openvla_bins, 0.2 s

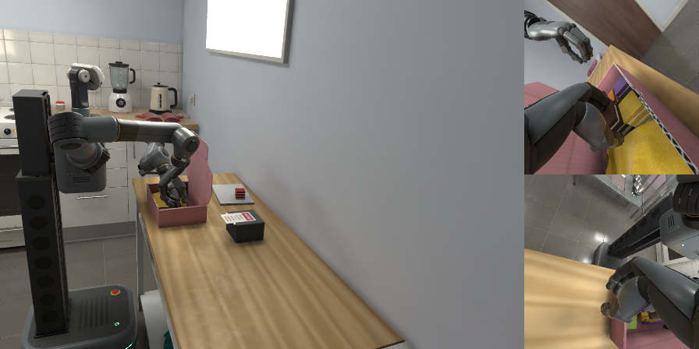R -298 93 1313, 29 88 37, -96 24 17, 26, tips 17 25 123, 25 68 124, 6 68 124, -15 69 121. L -357 124 1528, 27 93 25, -40 -13 91, 38, tips 17 -18 123, 26 -73 124, 6 -73 125, -13 -41 61. Base. Camera 1478, 9 -94 -32

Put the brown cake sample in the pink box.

128 128 128 128 128 128 69 128 128 128 128 128 128 128 128 128 128 128 128 128 133 130 128 128 128 63 127 128 128 128 128 128 128 128 128 128 128 128 128 128 128
